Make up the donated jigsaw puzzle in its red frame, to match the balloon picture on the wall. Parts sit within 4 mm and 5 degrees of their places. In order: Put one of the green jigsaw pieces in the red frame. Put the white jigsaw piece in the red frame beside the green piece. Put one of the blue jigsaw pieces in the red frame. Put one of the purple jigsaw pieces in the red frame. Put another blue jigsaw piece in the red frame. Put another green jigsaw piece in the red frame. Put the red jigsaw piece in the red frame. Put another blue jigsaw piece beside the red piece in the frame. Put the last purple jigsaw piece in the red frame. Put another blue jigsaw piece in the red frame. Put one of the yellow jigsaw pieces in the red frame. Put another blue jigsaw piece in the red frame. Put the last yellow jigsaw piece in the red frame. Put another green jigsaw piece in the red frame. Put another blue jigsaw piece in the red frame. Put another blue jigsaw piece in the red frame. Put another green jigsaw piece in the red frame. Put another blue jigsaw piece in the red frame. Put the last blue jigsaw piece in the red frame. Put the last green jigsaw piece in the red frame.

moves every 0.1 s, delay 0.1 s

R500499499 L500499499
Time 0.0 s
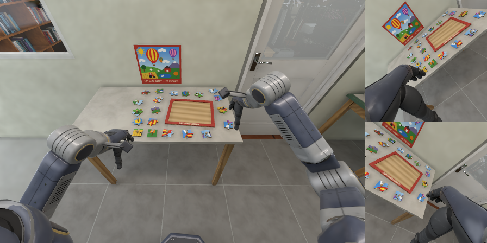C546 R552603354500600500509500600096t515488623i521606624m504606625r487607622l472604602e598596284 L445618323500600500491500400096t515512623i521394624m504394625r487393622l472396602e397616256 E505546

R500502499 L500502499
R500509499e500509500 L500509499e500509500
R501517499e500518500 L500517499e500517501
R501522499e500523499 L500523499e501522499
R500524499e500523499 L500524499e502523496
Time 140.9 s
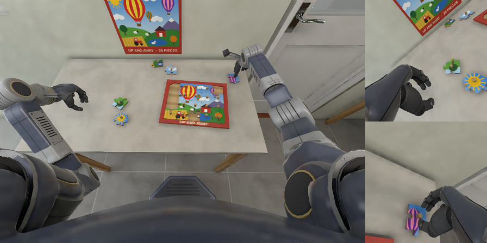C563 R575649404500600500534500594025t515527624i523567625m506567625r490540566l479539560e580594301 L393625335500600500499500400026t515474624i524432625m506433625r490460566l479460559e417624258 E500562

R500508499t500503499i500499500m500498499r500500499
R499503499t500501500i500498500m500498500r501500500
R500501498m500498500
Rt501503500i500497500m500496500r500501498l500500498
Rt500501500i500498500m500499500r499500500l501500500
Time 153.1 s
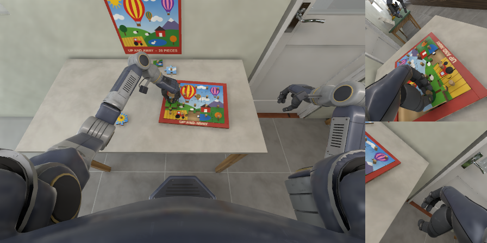C563 R605625334500600500500500600026t515527624i523567625m506567625r490540566l479539560e601612241 L485648357499600500400499507005t515465624i523444625m506444625r490459561l479460555e428609294 E500562

hold
hold
L499499499500499497500
L499500500500498496500
L499502499
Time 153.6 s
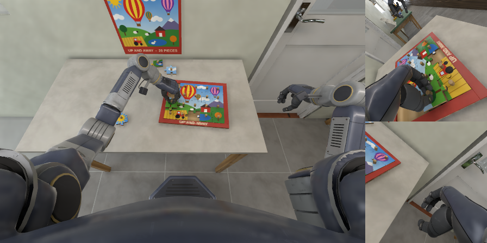C563 R605625334500600500500500600026t515527624i523567625m506567625r490540566l479539560e601612241 L485648357502600500400502506005t515465624i524445625m506445625r490459560l479460555e428610293 E500562

L499503499500499499500
L499504499
L499505499
L499505499
L500504499
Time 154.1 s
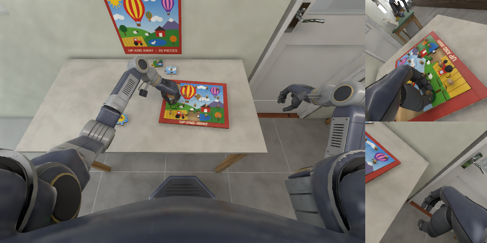C563 R605625334500600500500500600026t515527624i523567625m506567625r490540566l479539560e601612241 L485651357503600500400503505005t515465624i524445625m506445625r490459561l479460555e428611292 E500562

Lt501496499
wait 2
Lt501498500i500501500m500501500
L499499499t499500500i499500500m500500501
Lt500501500i500498500m500498500
Lt500503500i500497500m500497500
L499498499t500504500i501496500m500496499
L499495499t500508500i500492500m500490500r500500501l500500501
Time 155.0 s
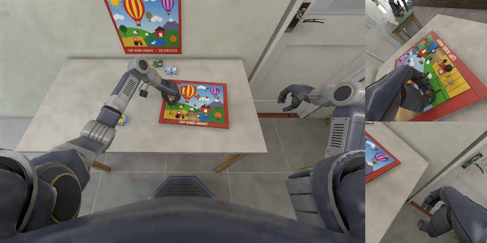C563 R605625334500600500500500600026t515527624i523567625m506567625r490540566l479539560e601612241 L485651357503600500400503505010t515467624i524442625m506442626r490459561l479460555e428611292 E500562

L499488499t500506500i500491500m500491500r500500502l500500502
L498483498m500493500r500500503l500501503e495494504
L490480496500497500500
L480482493500493500500r500500502
L468490489500489500500r500500502l501500501
